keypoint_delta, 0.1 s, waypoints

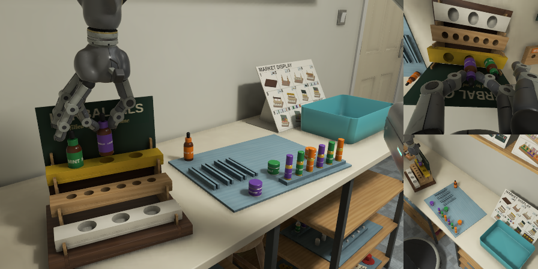R -224 226 712, -13 98 12, -86 -5 -51, 16, tips 0 -20 176, 30 97 176, 0 19 177, -30 95 176. Base. Camera 475, 0 34 94, 100 0 0

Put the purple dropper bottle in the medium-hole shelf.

R499507504486500493511501508t500510496i500499500m500484494r500501499 B500500500
